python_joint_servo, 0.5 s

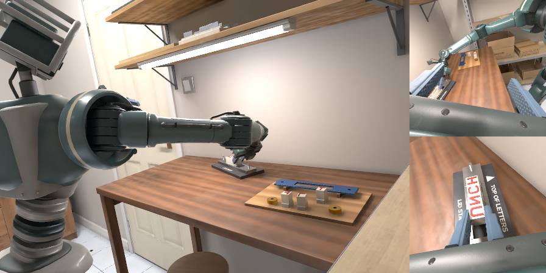R joints 74 44 -84 58 -52 46 -64, 662 -250 952, 45 64 -63, 81 -58 0, 23. L joints 54 32 -20 93 -56 89 -73, 445 104 1212, -23 -95 -20, -85 29 -43, 110. Torso joints 429. Base. Camera -405 -747 1266, 85 51 -17, 49 -86 -15
right.servo_j([1.288, 0.773, -1.464, 1.007, -0.901, 0.805, -1.109])
right.gripper.move(0.023)
left.servo_j([0.937, 0.556, -0.351, 1.616, -0.977, 1.553, -1.267])
left.gripper.move(0.110)
torso.move(0.429)
base.move(0.000, 0.000, 0.000)

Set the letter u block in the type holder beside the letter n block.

right.servo_j([1.283, 0.767, -1.465, 0.998, -0.902, 0.805, -1.113])
right.gripper.move(0.015)
